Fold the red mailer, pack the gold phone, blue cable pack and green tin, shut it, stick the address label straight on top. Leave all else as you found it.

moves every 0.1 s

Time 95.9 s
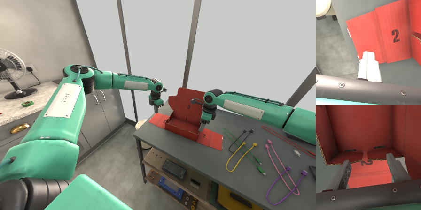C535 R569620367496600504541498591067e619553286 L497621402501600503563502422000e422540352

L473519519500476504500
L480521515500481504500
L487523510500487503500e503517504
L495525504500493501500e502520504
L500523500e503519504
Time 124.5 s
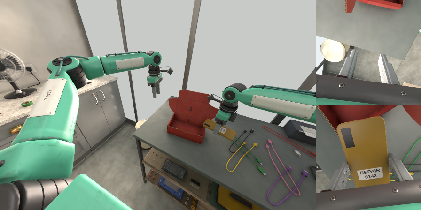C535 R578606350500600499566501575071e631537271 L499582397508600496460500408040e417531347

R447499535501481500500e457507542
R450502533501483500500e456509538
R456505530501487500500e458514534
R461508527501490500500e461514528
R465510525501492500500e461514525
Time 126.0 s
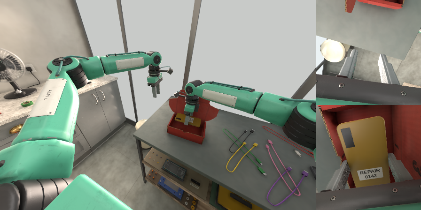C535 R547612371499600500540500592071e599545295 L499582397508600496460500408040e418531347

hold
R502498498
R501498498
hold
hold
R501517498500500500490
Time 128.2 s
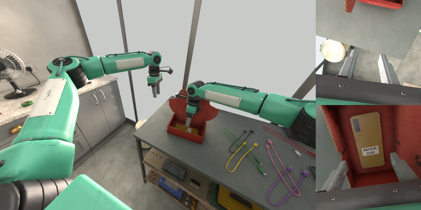C535 R551610368500600500539500592082e605544292 L499582397508600496460500408040e418531347

R550483463499497500500e548487468
R555492459500497500500e550492464
R556499457500496500500e549495460
R555501457499495500500
R555502457499495500500
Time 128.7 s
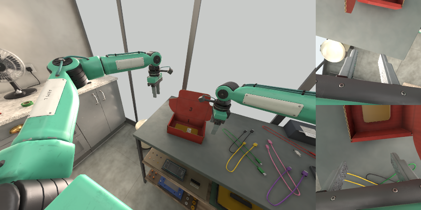C535 R578606348500600500533500595082e631539272 L499582397508600496460500408040e417531347

R556503457500496500500e541505452
R557503457500496500500e537505450
R556502457499496500500e532505450
R555502458499496500500e528506449
R554502458499495500500e525508447
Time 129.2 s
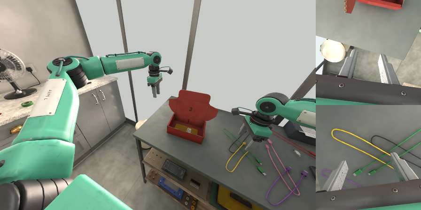C535 R607607327499600500525500597082e650541245 L499582397508600496460500408040e417532347

R554502457499495499500e521510448
R555502457500496499500e518510446
R555502458500496500500e514510447
R554502458499496500500e510511450
R554502458499496500500e507513451
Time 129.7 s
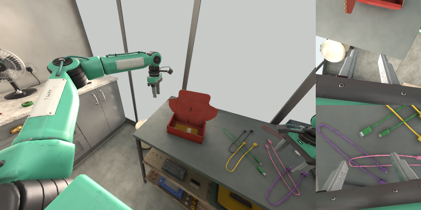C535 R636609306499600500517500599082e659546216 L499582397508600496460500408040e417532347

R554502458500496499500e504512453
R554502458500496499500e501510456
R553502458500496500500
R554502458499496500500
R554501458499496499500
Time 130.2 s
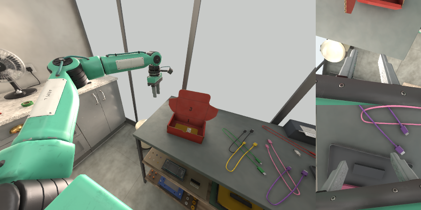C535 R665610285499600500510500600082e660553191 L499581397508600496460500408040e417531348

R553502458499495499500
R553502458500495500500
R553501458500496500500
R553501458500496499500e495502484
R553502458500496499500
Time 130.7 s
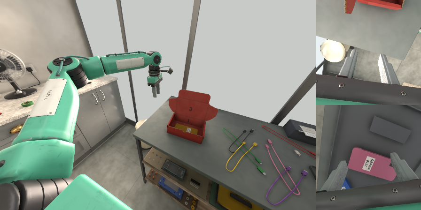C535 R694612263499600500501500600082e657558177 L499581397508600496460500408040e417532348

R553501459500496499500
R553502458499496499500
R553501458499495499500
R553501459500495500500
R549501462500496500500
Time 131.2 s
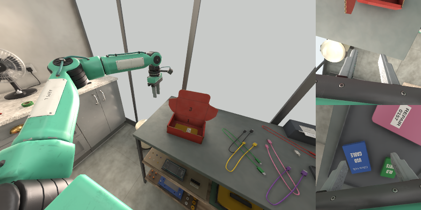C535 R723614242499600500493500600082e657559176 L499582397508600496460500408040e417532348

R531500477
R511498492
hold
hold
hold
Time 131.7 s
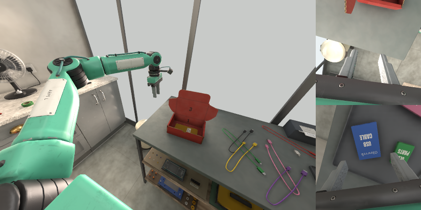C535 R731614236499600500492500600082e658558178 L499582397508600496460500408040e417532348

hold
R498499501
R497499502
hold
hold
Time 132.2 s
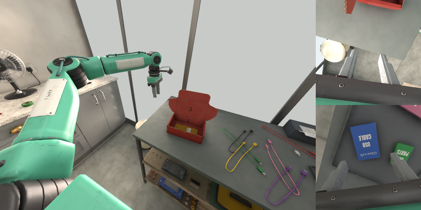C535 R731614237499600500492500600082e658558179 L499582397508600496460500408040e417532348

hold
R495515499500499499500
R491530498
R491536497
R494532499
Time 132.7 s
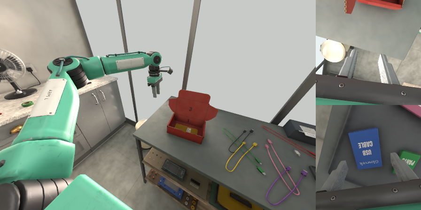C535 R728624236500600500491500600082e657561176 L499582397508600496460500408040e417532348

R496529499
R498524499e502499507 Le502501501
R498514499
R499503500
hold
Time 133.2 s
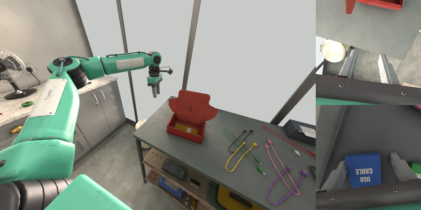C535 R728635236500600500491500600082e657561177 L499582397508600496460500408040e417532348

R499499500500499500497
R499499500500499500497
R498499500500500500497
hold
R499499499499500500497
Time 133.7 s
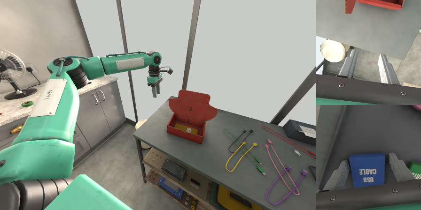C535 R728635236500600501491499600076e657561177 L499582397508600496460500408040e417532348

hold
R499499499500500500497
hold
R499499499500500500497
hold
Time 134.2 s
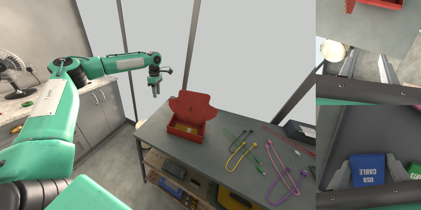C535 R728635236500600501490499600067e657561177 L499582397508600496460500408040e417532348

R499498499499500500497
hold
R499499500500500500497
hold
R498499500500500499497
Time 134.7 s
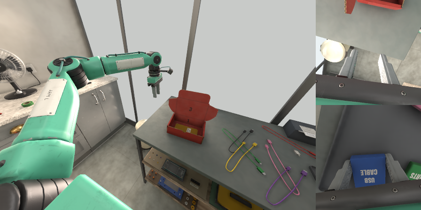C535 R728635236499600500490500600062e657561178 L499582397508600496460500408040e417532348

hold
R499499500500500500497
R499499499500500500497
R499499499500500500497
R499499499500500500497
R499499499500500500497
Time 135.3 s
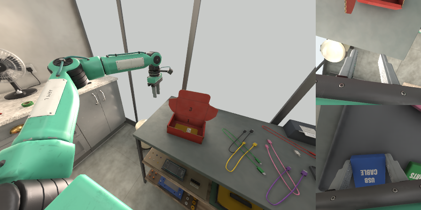C535 R728635236500600500491500600061e657561177 L499582397508600496460500408040e417532348

R499495500500500500497
R499478500500500500497
R498458502500500500497
R494448505500500500497
R488450510500501500497
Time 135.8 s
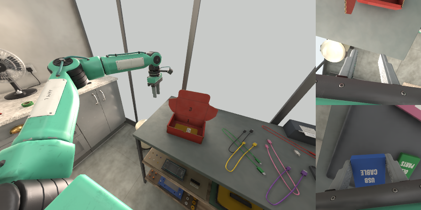C535 R727621237500600500490499600061e657560176 L499582397508600496460500408040e417532348

R472464522500502500497
R457478533499504500497
R447489539499504500497
R445495541500504500500
R444498541501504500500
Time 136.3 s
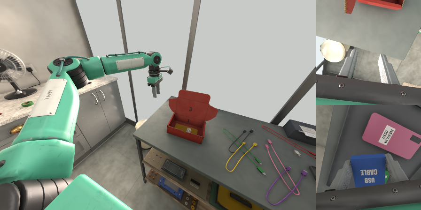C535 R706610253500600499496501600061e656559174 L499582397508600496460500408040e417532348

R444498542501505500500e503493514
R443498542500505501500e505490519
R443497542500504501500e506491523
R444498541501504501500e506491527
R444498541501504500497e506489531
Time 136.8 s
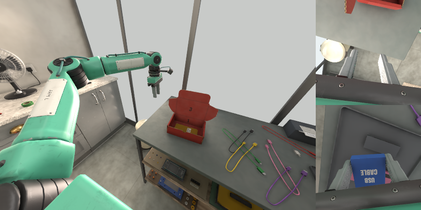C535 R677610274500600500504500600061e658556183 L499582397508600496460500408040e417532348

R444497542501504500497e506489537
R443497542500504500497e505488541
R443498541500504501497e503487545
R444497541501504501497e501488547
R445497541501504500497e499489549
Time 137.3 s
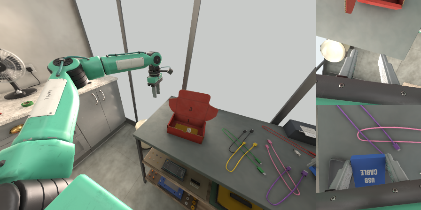C535 R648609295500600500512500599061e660549203 L499582397508600496460500408040e417532347

R445497540500504500497e496488553
R444497541500504501497e492487557
R444497541501505501497e489489556
R445498540501505500497e485491557
R445498540500504500497e481492559
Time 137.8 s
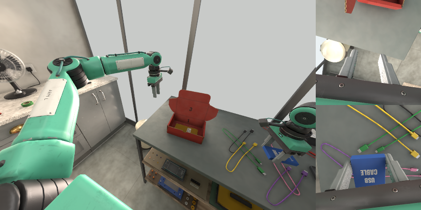C535 R619608316500600500520500598061e655543231 L499582397508600496460500408040e417532347

R445497540500504500497e477493559
R445497541501504500497e473495558
R445497540501504500497e470496555
R445497539501504500497e466497554
R445497539501504500497e462498552
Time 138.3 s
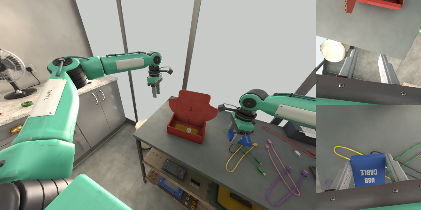C535 R590607338500600500528500596061e641540260 L499582397508600496460500408040e417532347

R445497540501504501497e458500550
R446497540500504501497e454501548
R447498539500504500497e452505545
R448500537501504500497e451507541
R452503535501504500497e451509536
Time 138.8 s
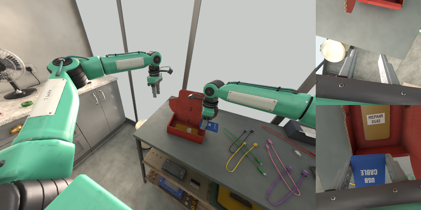C535 R561606358500600499535501594061e617540284 L499582397508600496460500408040e417532347

R458506531501503500497e453510531
R463509528501502500497e456513526
R465510526501502500497e456515523
R468509524501502500497e457515520
R480506514501502500497e472510512
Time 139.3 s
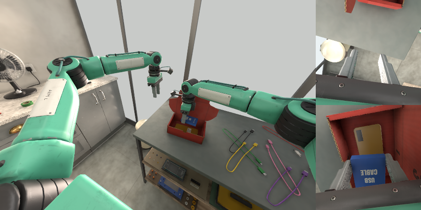C535 R540611373500600499539501592061e593546297 L499582397508600496460500408040e418531347

R493502505501501500497
R502499499501500500497
R502498498501500500497
R501498498500500500497
R500499499500500500497
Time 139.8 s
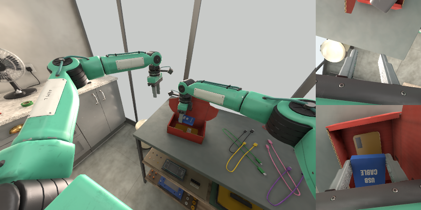C535 R539612375500600500540500592061e591546298 L499582397508600496460500408040e417531347

R501501500500500500490
R504508506500500500490
R507517512500500500490
R505526509
R503531503
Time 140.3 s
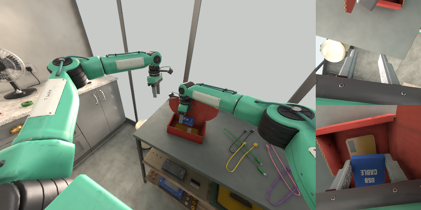C535 R540618379500600500540500592059e588552299 L499582397508600496460500408040e418531347

R501531498e496519503
R501528498e496515501
R500521498
R500516498500499500513
hold
